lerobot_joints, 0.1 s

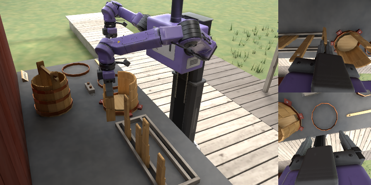R joints 136 77 67 138 -25 -121 111, 330 -250 1053, 0 0 -100, -16 -99 0, 94. L joints 127 24 48 81 -26 -89 44, 569 159 1013, 0 1 -100, -37 -93 0, 8. Torso joints 730. Base. Camera 1002 1007 1595, -49 -70 -52, -82 57 1
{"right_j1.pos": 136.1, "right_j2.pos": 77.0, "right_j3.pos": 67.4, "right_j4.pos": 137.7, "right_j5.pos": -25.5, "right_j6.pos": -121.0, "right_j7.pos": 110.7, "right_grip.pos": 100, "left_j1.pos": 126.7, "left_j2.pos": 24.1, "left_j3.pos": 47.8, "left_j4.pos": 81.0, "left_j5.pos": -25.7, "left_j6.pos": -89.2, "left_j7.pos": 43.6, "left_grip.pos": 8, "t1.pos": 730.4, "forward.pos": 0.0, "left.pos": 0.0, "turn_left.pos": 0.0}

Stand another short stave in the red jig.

{"right_j1.pos": 136.0, "right_j2.pos": 77.0, "right_j3.pos": 67.4, "right_j4.pos": 137.7, "right_j5.pos": -25.6, "right_j6.pos": -120.9, "right_j7.pos": 110.7, "right_grip.pos": 100, "left_j1.pos": 123.6, "left_j2.pos": 22.9, "left_j3.pos": 54.0, "left_j4.pos": 83.4, "left_j5.pos": -28.9, "left_j6.pos": -90.0, "left_j7.pos": 27.5, "left_grip.pos": 0, "t1.pos": 731.0, "forward.pos": 0.0, "left.pos": 0.0, "turn_left.pos": 0.0}
